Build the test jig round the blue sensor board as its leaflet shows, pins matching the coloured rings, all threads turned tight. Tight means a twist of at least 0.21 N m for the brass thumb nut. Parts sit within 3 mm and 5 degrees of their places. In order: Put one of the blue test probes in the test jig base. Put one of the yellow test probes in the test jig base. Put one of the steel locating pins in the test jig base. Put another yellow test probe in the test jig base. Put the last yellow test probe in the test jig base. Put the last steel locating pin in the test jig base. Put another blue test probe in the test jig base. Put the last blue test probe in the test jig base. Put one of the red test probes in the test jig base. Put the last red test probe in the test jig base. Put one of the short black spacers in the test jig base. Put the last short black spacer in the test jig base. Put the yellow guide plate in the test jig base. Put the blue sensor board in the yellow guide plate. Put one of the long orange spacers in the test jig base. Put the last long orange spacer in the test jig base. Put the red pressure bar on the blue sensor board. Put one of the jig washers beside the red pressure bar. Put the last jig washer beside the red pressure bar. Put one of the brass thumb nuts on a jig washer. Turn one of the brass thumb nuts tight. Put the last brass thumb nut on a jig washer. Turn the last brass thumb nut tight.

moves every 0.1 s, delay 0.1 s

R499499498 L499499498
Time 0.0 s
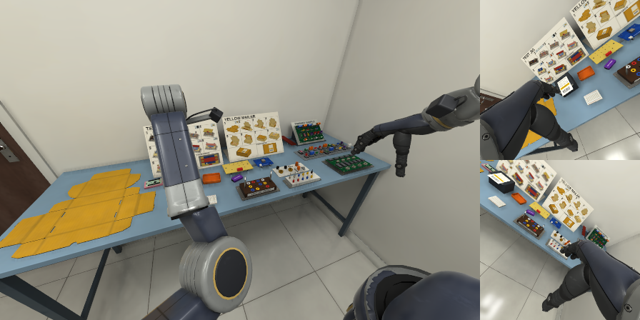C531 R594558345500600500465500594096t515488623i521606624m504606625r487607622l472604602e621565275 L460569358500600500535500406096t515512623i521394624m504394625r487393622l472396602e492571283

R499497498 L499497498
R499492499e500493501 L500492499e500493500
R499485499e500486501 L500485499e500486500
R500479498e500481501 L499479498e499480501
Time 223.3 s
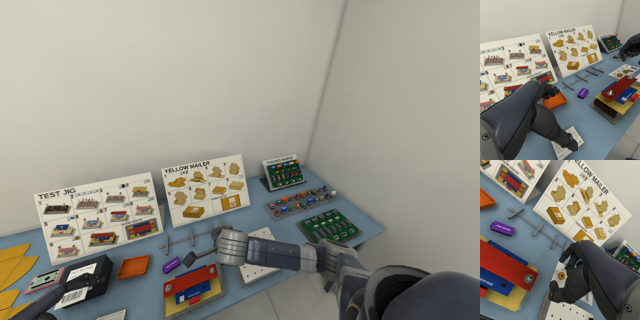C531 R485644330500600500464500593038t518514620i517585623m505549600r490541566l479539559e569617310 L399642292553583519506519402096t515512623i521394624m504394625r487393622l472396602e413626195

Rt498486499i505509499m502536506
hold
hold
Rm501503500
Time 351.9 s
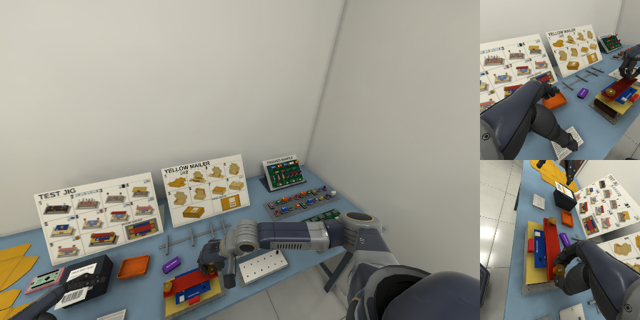C531 R479654320500600500402500518016t510535623i525564625m506568625r490541558l478541553e583598318 L399642292553583519506519402096t515512623i521394624m504394625r487393622l472396602e413626196

hold
R501499502501501500500t513531485r500501499
R501499501501506500500
R500499501501513500500
R500499502500517500500
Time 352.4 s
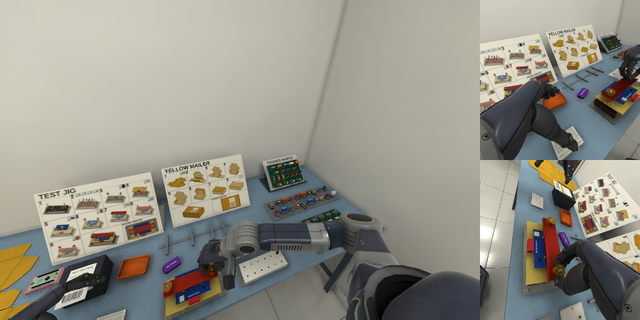C531 R479654320500600500402500522016t510535623i525565625m506568625r490542556l478542551e583599318 L399642292553583519506519402096t515512623i521394624m504394625r487393622l472396602e413626196

R500499502500518500500t515531485i496486495r499501499
R501499503501514500500
R501499503
Rt517532485
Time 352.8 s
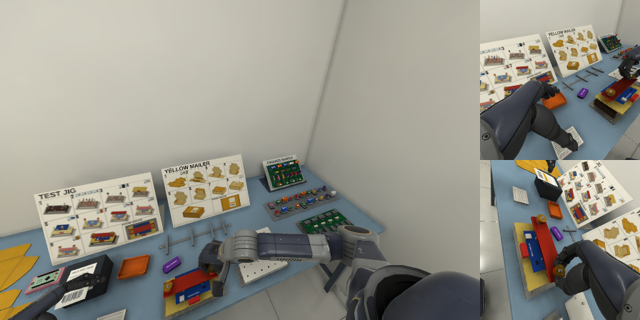C531 R479654320500600500409500542016t509535623i525564625m506568625r490543556l478542551e581607314 L399642292553583519506519402096t515512623i521394624m504394625r487393622l472396602e413626196

hold
Rt516529487i497487496m499484494
Rt508514496i498494499m499493498
Rt499500500i500501500m500501500
R501499503t499498500i499502500m500502500
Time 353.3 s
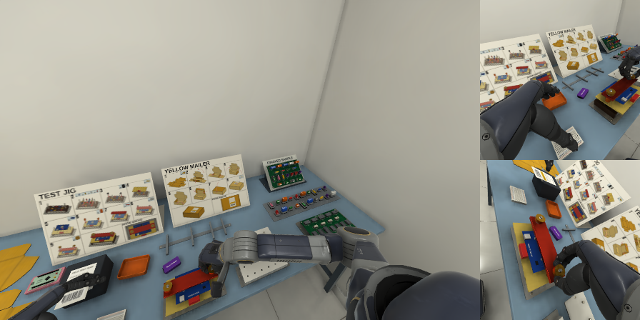C531 R479654320500600500410500543017t510534623i526564625m506568625r489543556l478542551e581607314 L399642292553583519506519402096t515512623i521394624m504394625r487393622l472396602e413626196

Rt500498500i499503500m501503500
Rt500498499i499503499m500504500
Rt502490500i500507500m500506500r500499502l500499501
Rt504490500i499508500m500503500r500498506l501498505
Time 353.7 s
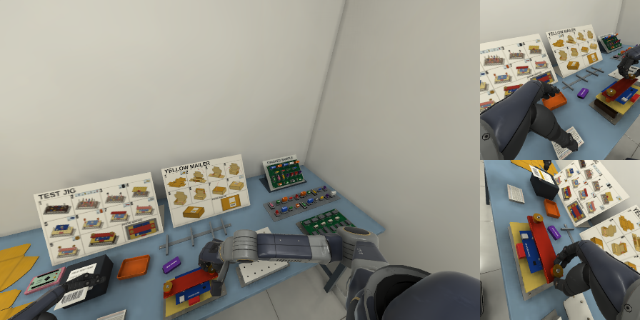C531 R479654321500600501410500544024t509531624i525568625m506571625r489543556l478542551e581607313 L399642292553583519506519402096t515512623i521394624m504394625r487393622l472396602e413626195

Rt504493501i499504501m500499500r500499505l500499504
Rt503498500i499499500r500499503l501498504
Rr500500502l501498503
Rt501500500l501499503
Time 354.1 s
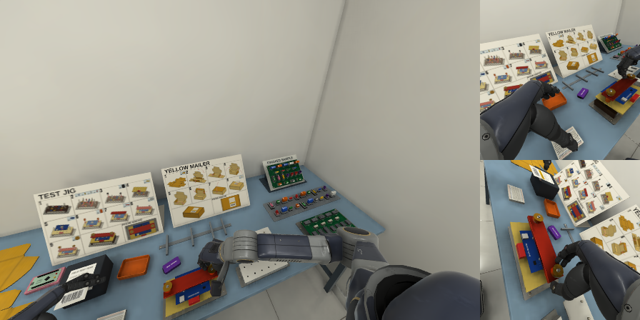C531 R479654321500600501410500544037t513521624i524574625m506573625r490541561l478540555e581607313 L399642292553583519506519402096t515512623i521394624m504394625r487393622l472396602e413626195

R501499500r500500502
Rr500500502
Rr500500502l500500502
Rt501500500r500500502
hold
Rt501501500m500499500r500499501
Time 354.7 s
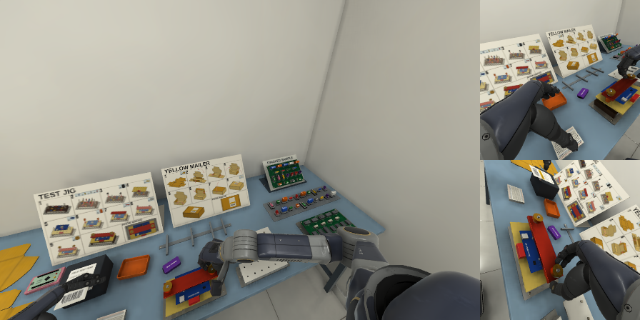C531 R479654321500600501410500544036t515521624i524572625m506572625r490541565l478539560e581607313 L399642292553583519506519402096t515512623i521394624m504394625r487393622l472396602e413626195

R500500499t500504500i499499500m500498500
R498500498499500500500t500500501i500500501m500499500
Rt500504500i500496500m500495500
Rt500504500
Rt500505500i500494500m500495500
